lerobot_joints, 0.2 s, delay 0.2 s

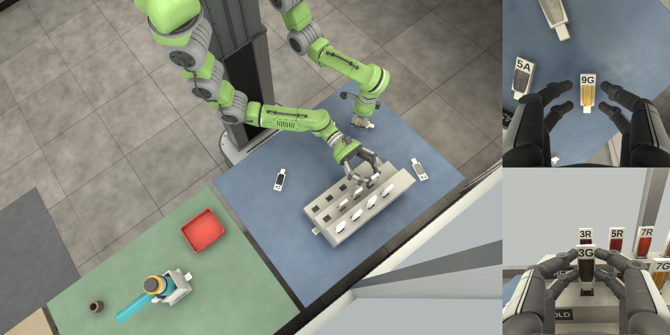R joints -44 2 5 80 73 51 -8, 595 55 150, 100 0 0, 0 -100 0, 22, tips 18 -19 146, 18 19 146, -18 19 146, -18 -19 146. L joints 4 -28 46 90 52 -136 -13, 387 221 41, 0 0 -100, -51 86 -1, 41, tips 19 28 146, 18 -28 147, -18 -28 147, -18 28 147. Torso joints 749. Base. Camera 743 -358 1257, -35 11 -93, 59 80 -13
{"right_j1.pos": -43.7, "right_j2.pos": 1.9, "right_j3.pos": 4.9, "right_j4.pos": 79.9, "right_j5.pos": 73.1, "right_j6.pos": 51.0, "right_j7.pos": -8.5, "right_grip.pos": 18, "right_thumb_x.pos": 18.5, "right_thumb_y.pos": -18.8, "right_thumb_z.pos": 145.9, "right_index_x.pos": 18.4, "right_index_y.pos": 19.3, "right_index_z.pos": 145.7, "right_middle_x.pos": -18.4, "right_middle_y.pos": 19.2, "right_middle_z.pos": 145.8, "right_ring_x.pos": -18.4, "right_ring_y.pos": -18.9, "right_ring_z.pos": 146.4, "left_j1.pos": 4.5, "left_j2.pos": -28.5, "left_j3.pos": 45.5, "left_j4.pos": 90.3, "left_j5.pos": 51.6, "left_j6.pos": -136.4, "left_j7.pos": -12.6, "left_grip.pos": 32, "left_thumb_x.pos": 18.7, "left_thumb_y.pos": 28.3, "left_thumb_z.pos": 146.4, "left_index_x.pos": 18.4, "left_index_y.pos": -28.3, "left_index_z.pos": 146.6, "left_middle_x.pos": -18.4, "left_middle_y.pos": -28.2, "left_middle_z.pos": 146.7, "left_ring_x.pos": -18.4, "left_ring_y.pos": 28.2, "left_ring_z.pos": 146.5, "t1.pos": 748.7, "forward.pos": 0.0, "left.pos": 0.0, "turn_left.pos": 0.0}

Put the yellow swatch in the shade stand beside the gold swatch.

{"right_j1.pos": -43.6, "right_j2.pos": 2.8, "right_j3.pos": 4.2, "right_j4.pos": 78.5, "right_j5.pos": 71.6, "right_j6.pos": 50.9, "right_j7.pos": -7.0, "right_grip.pos": 6, "right_thumb_x.pos": 18.5, "right_thumb_y.pos": -2.9, "right_thumb_z.pos": 139.4, "right_index_x.pos": 18.4, "right_index_y.pos": -3.8, "right_index_z.pos": 136.0, "right_middle_x.pos": -18.4, "right_middle_y.pos": -4.8, "right_middle_z.pos": 135.8, "right_ring_x.pos": -18.4, "right_ring_y.pos": 5.2, "right_ring_z.pos": 136.8, "left_j1.pos": 4.5, "left_j2.pos": -26.9, "left_j3.pos": 42.6, "left_j4.pos": 89.2, "left_j5.pos": 48.9, "left_j6.pos": -133.1, "left_j7.pos": -15.0, "left_grip.pos": 26, "left_thumb_x.pos": 18.7, "left_thumb_y.pos": 23.3, "left_thumb_z.pos": 146.4, "left_index_x.pos": 18.4, "left_index_y.pos": -23.3, "left_index_z.pos": 146.6, "left_middle_x.pos": -18.4, "left_middle_y.pos": -23.2, "left_middle_z.pos": 146.7, "left_ring_x.pos": -18.4, "left_ring_y.pos": 23.2, "left_ring_z.pos": 146.5, "t1.pos": 748.7, "forward.pos": 0.2, "left.pos": -0.1, "turn_left.pos": 0.0}
